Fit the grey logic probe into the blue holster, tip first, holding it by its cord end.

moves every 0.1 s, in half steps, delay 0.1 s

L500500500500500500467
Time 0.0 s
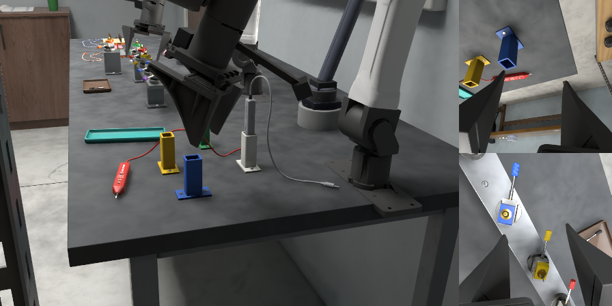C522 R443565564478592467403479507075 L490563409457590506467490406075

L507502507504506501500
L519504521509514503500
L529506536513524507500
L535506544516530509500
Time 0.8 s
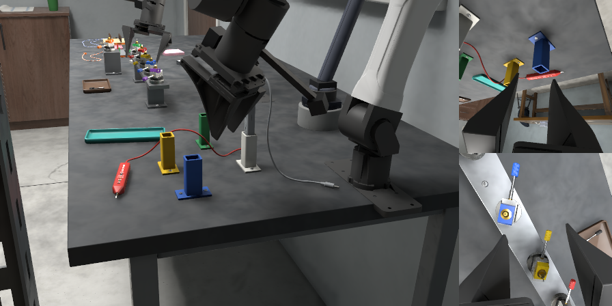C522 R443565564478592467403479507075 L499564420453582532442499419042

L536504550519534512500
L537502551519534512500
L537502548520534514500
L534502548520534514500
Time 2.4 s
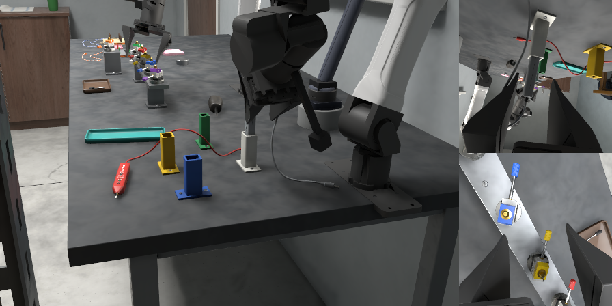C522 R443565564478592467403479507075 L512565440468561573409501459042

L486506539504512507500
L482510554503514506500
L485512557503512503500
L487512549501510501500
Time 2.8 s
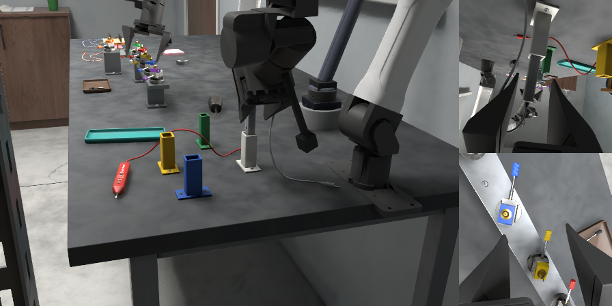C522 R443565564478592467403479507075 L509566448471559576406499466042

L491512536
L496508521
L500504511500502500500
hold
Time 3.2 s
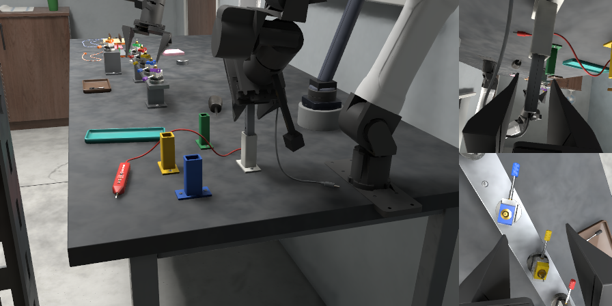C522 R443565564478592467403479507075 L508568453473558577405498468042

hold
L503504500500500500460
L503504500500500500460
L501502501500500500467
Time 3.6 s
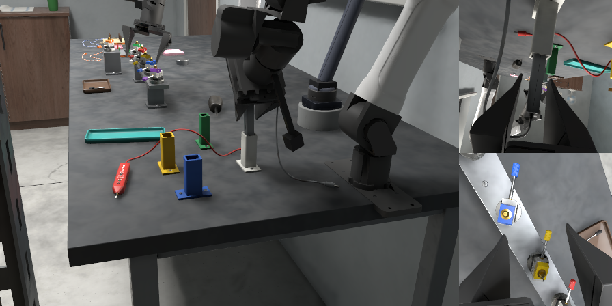C522 R443565564478592467403479507075 L508568453473558577405499468014

L501502501
hold
hold
hold
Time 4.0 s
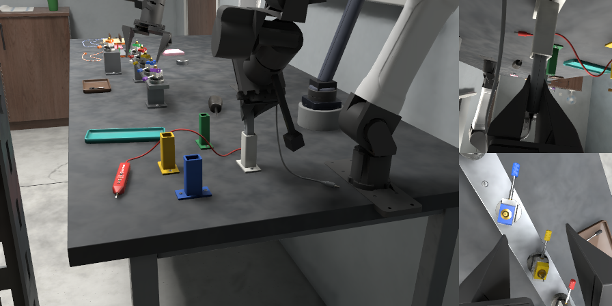C522 R443565564478592467403479507075 L508568453474558577405499468013

hold
hold
hold
L500476500
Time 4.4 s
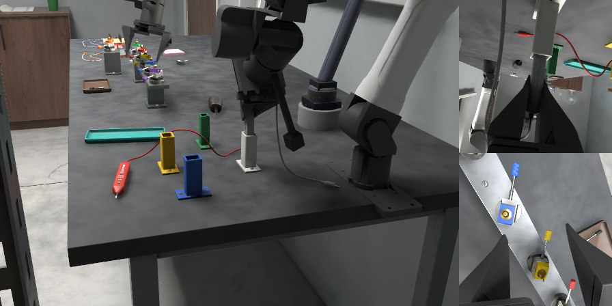C522 R443565564478592467403479507075 L508568453474558577405499468013

L499448499
L500420500500500500500
L500410500499498501500
L497412494499490501500
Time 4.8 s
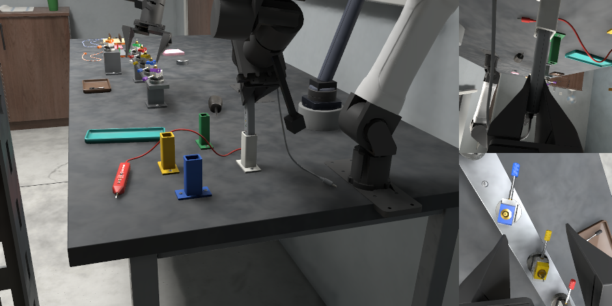C522 R443565564478592467403479507075 L508557453474558577405500468013

L493422488499480501500
L485444481499470501500
L479470472500460503500
L475486471500456503500
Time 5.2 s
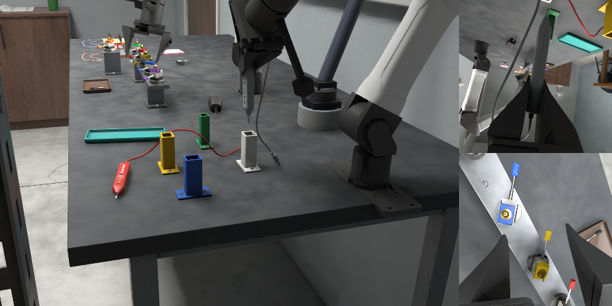C522 R443565564478592467403479507075 L505546450461558572412499452013

L474494470501456501500
L475500471501456501500
L475502468500456500500
L476502470500458500500
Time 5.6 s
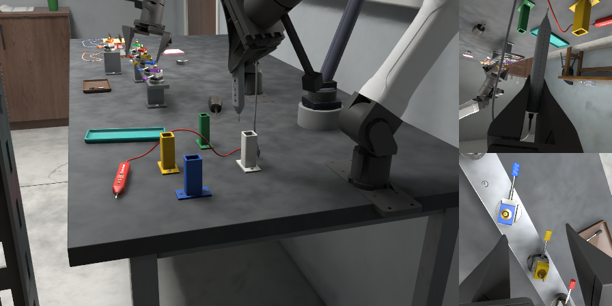C522 R443565564478592467403479507075 L501545445442557559428499430013

L476500470501458501500
L478500471501458501500
L476500472501456501500
L475500474500458503500
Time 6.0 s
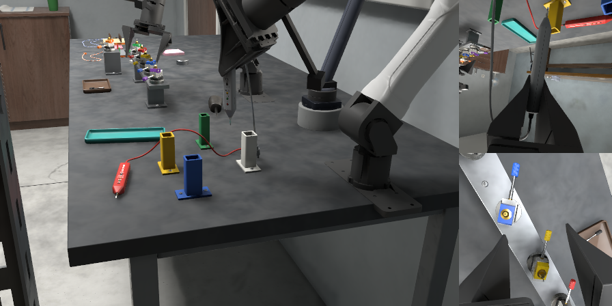C522 R443565564478592467403479507075 L496545439429557541450500413013

L475500474502458504500
L476500472503458503500
L476500472501458501500
L475504471500458500500
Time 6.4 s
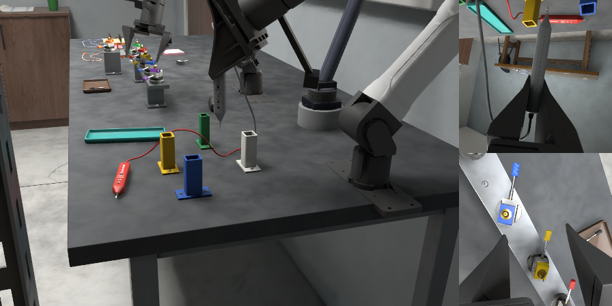C522 R443565564478592467403479507075 L492545434420556521476501403013

L474508473500458500500
L474510470503458500500
L475510468503458500500
L473512464501458501500
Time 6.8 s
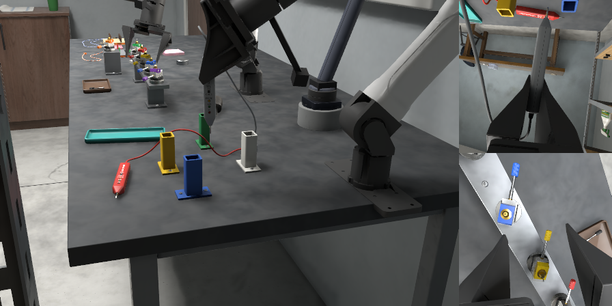C522 R443565564478592467403479507075 L488546428417556498503502400013

L472516466501460501500
L472518468501466501500
L475518471501472501500
L484514482500482503500
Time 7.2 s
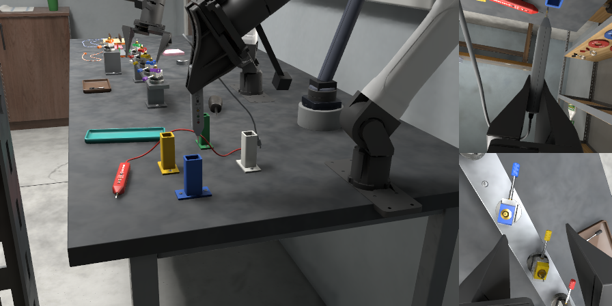C522 R443565564478592467403479507075 L483549422420556480526502403013

hold
L496504499
hold
hold
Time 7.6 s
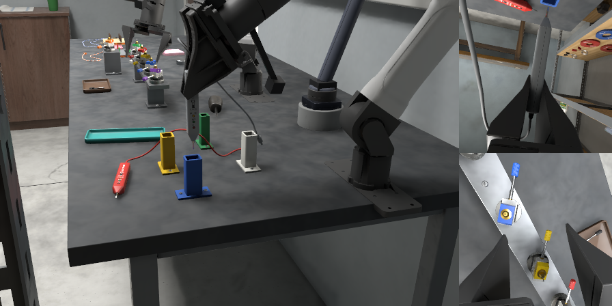C522 R443565564478592467403479507075 L483550421420556477529502404013

hold
L499508499499500501500
L500514497497502503500
L500524500496502504500
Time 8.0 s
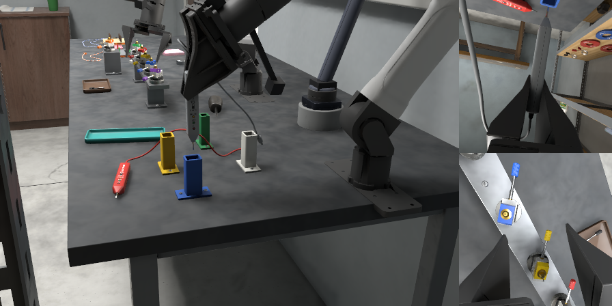C522 R443565564478592467403479507075 L483551421420556477529502404013

L499528501
L497530497
L496532499
L497536500499502501500
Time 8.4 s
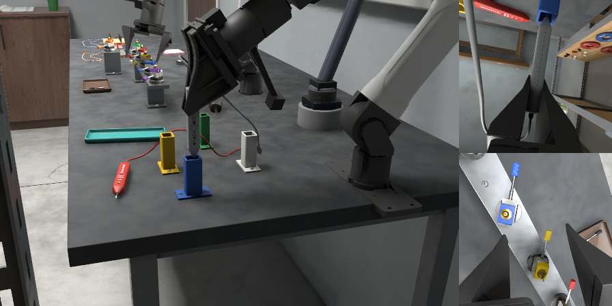C522 R443565564478592467403479507075 L483557421419555477528501404013

L497542497
L499548499
L500552500
L501546499
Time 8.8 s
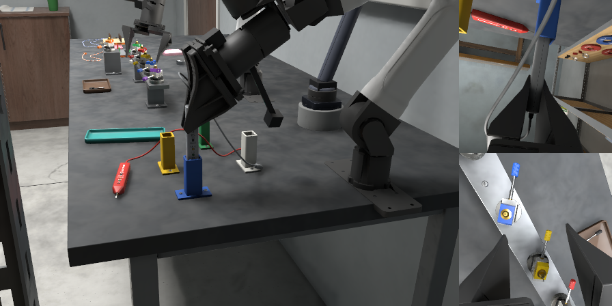C522 R443565564478592467403479507075 L483565421419555477528501404013

L499534499
L499522499
L501516499500500497500
hold
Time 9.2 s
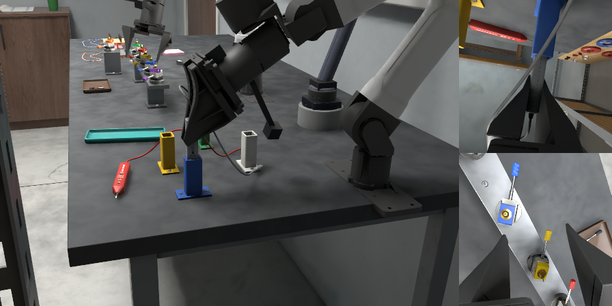C522 R443565564478592467403479507075 L483568421419554477528501404013

hold
hold
L501516499500502497520
hold
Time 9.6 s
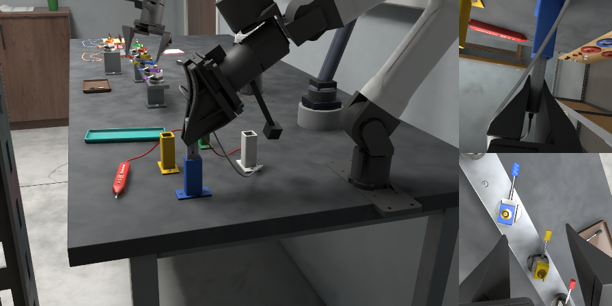C522 R443565564478592467403479507075 L483568421419554477528501404015

hold
L501514499500500497500
hold
hold
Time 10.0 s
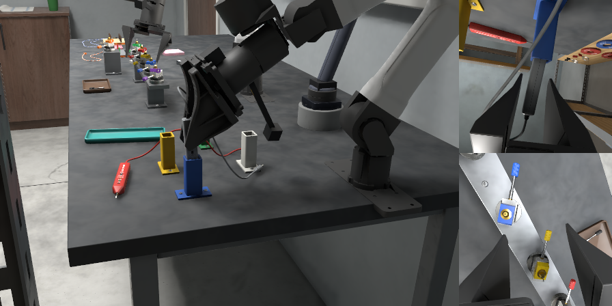C522 R443565564478592467403479507075 L483569421419555478528501404033

hold
L521504506
L543498513501498499500
L563484518
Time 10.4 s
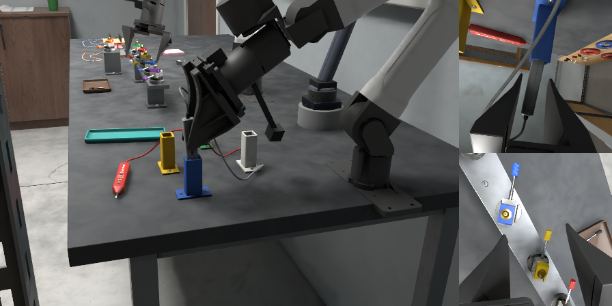C522 R443565564478592467403479507075 L486568422420555477528501404033

L569468523
L574452526500500500500
L574438526501500501500
L561432519
